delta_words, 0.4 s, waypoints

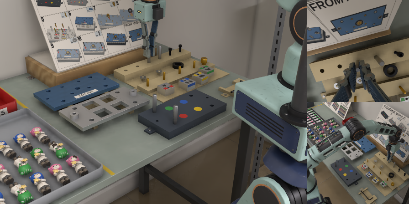R -4 563 1414, 0 100 0, 73 0 68, 10. Base. Camera 1436, 1 48 88, 100 -2 0

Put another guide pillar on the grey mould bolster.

R right 1 up 43 near 2 tipaway 0 close 10 B500500500
